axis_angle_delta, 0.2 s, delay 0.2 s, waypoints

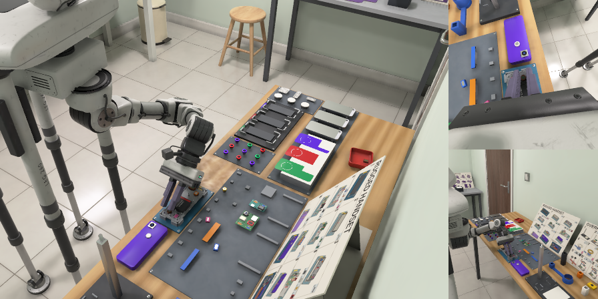R 528 -108 46, -12 -70 -71, -99 17 0, 14. Base. Camera 918 -726 870, -26 71 -65, 93 37 3

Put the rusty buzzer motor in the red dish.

position: 0.5 0.0 -0.6; rotation: -0.12 -0.14 0.98 0.9
base: 0.0 0.0 0.0
